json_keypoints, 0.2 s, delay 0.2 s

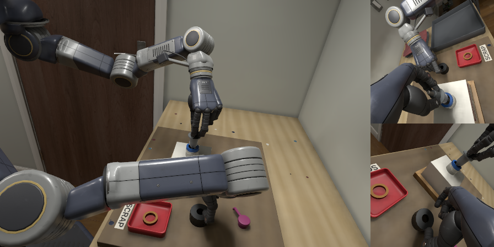R 606 -199 67, -1 0 -100, -7 100 0, 29, tips 16 17 107, 16 77 107, 6 44 74, -10 40 66, -22 39 59. L 593 -42 184, -2 2 -100, -17 99 2, 9, tips 14 -33 125, 24 -57 126, 6 -57 125, -10 -43 56, -22 -42 51. Base. Camera 500 -583 514, 10 86 -49, 99 -7 8
{"right": {"points": [606.4, -198.3, 187.5, 607.6, -222.9, 67.5, 604.0, -174.2, 67.5], "thumb": [15.9, 16.6, 106.7], "index": [16.0, 77.2, 107.2], "middle": [6.3, 43.6, 74.0], "ring": [-9.8, 40.3, 66.0], "little": [-21.5, 38.9, 59.4]}, "left": {"points": [595.5, -43.6, 304.1, 590.9, -27.4, 184.4, 595.8, -56.2, 183.8], "thumb": [14.4, -32.9, 124.8], "index": [24.2, -57.2, 125.7], "middle": [5.8, -57.2, 125.4], "ring": [-10.4, -43.1, 55.7], "little": [-22.2, -42.0, 50.6]}, "base": [0.0, 0.0, 0.000]}

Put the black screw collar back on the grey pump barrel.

{"right": {"points": [605.8, -196.9, 187.7, 607.0, -221.6, 67.8, 603.4, -172.7, 67.7], "thumb": [15.7, 17.0, 106.7], "index": [15.8, 77.3, 107.2], "middle": [6.3, 43.7, 73.9], "ring": [-9.9, 40.3, 65.9], "little": [-20.8, 38.9, 58.6]}, "left": {"points": [595.6, -41.8, 304.6, 591.8, -30.1, 184.8, 595.2, -49.8, 184.5], "thumb": [17.2, -47.7, 120.6], "index": [21.6, -46.3, 121.6], "middle": [5.8, -53.2, 123.9], "ring": [-10.6, -43.3, 55.5], "little": [-21.7, -41.9, 51.0]}, "base": [0.0, 0.1, 0.000]}
